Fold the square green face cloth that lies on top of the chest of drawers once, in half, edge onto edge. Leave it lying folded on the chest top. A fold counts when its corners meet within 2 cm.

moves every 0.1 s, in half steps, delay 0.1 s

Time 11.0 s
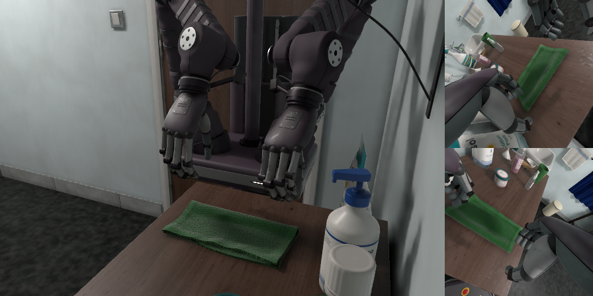C523 R488576414512598518458522412054t515507639i521576640m504576641r487577636l473580620e462484511 L532577393518598503571485569054t515492639i521423641m504423640r487423636l473420620e588485481

hold
hold
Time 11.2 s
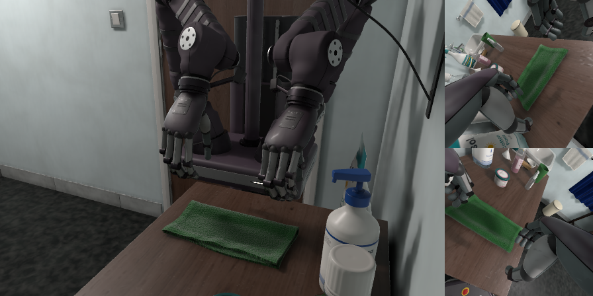C523 R488576414512598518458522412054t515507639i521576640m504576641r487577636l473580620e462484511 L532577393518598503571485569054t515492639i521423641m504423640r487423636l473420620e588485481

hold
hold
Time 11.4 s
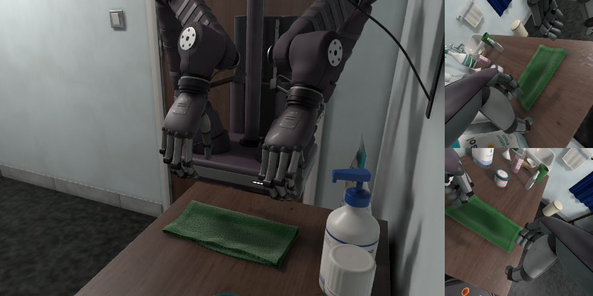C523 R488576414512598518458522412054t515507639i521576640m504576641r487577636l473580620e462484511 L532577393518598503571485569054t515492639i521423641m504423640r487423636l473420620e588485481

hold
hold
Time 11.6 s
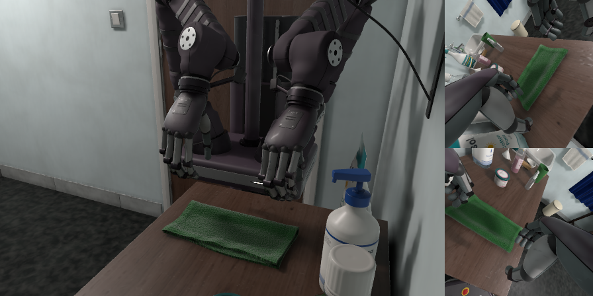C523 R488576414512598518458522412054t515507639i521576640m504576641r487577636l473580620e462484511 L532577393518598503571485569054t515492639i521423641m504423640r487423636l473420620e588485481

done
